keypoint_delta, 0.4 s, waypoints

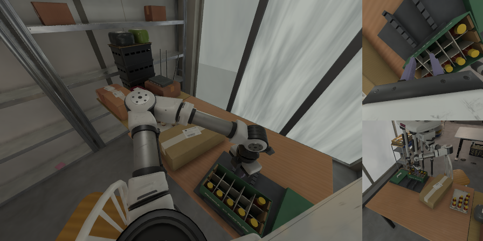R 247 508 250, 10 99 3, 33 0 -94, 36. Base. Head -21 41. Camera 668, 0 66 75, 100 0 0

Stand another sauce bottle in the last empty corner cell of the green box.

R418496620476499501510500521 B500500500 E501500
